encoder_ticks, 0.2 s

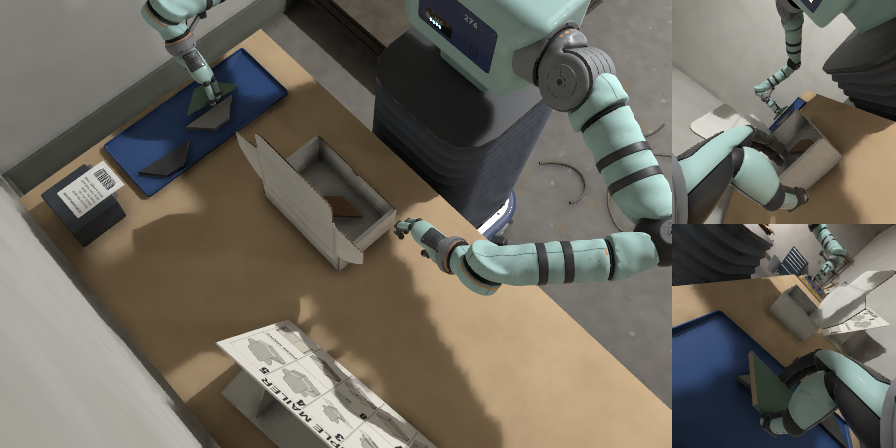R joints 22 48 2 85 123 -116 -36, 442 -369 859, 0 1 -100, 14 99 1, 40, tips 13 12 104, 18 65 105, 3 66 105. L joints 37 81 -40 115 141 -59 -48, 394 217 953, 2 -25 -97, -8 96 -26, 40, tips 12 -13 105, 17 -66 105, 3 -65 105. Torso joints 258. Base. Camera 853 487 2194, -28 -29 -92, -74 67 1
2300,2593,2072,3018,3449,727,1641,40,13,12,104,18,65,105,3,66,105,2468,2966,1599,3354,3654,1373,1504,40,12,-13,105,17,-66,105,3,-65,105,258,0,0,2048

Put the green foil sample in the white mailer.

2237,2564,2089,3222,3331,837,1855,26,14,25,102,18,57,104,3,61,104,2469,2967,1599,3354,3655,1372,1504,40,12,-13,105,17,-65,105,3,-66,105,257,0,0,2048
